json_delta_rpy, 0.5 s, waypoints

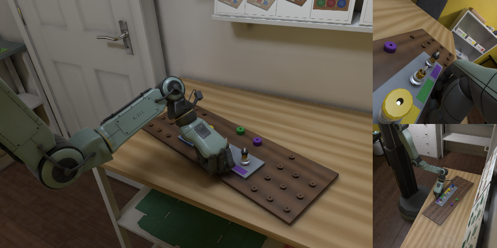R 567 -52 811, 0 0 -100, 16 -99 0, 14, tips 22 33 128, 23 79 129, 8 52 90, -14 48 80. Base. Camera 142 -632 1473, 43 70 -57, 80 -58 -12

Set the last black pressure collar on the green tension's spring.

{"arm": {"position": {"x": 0.0, "y": 0.3, "z": -2.7}, "rotation": {"roll": 0.1, "pitch": 0.2, "yaw": -0.5}, "grip": 0.05, "thumb": {"thumb_x": 0.0, "thumb_y": 5.0, "thumb_z": 0.0}, "index": {"index_x": 0.5, "index_y": -5.3, "index_z": 1.3}, "middle": {"middle_x": 0.3, "middle_y": 0.6, "middle_z": -0.5}, "ring": {"ring_x": 0.0, "ring_y": -0.1, "ring_z": 0.0}}, "base": {"forward": 1.0, "left": 0.0, "turn_left": 0.0}}
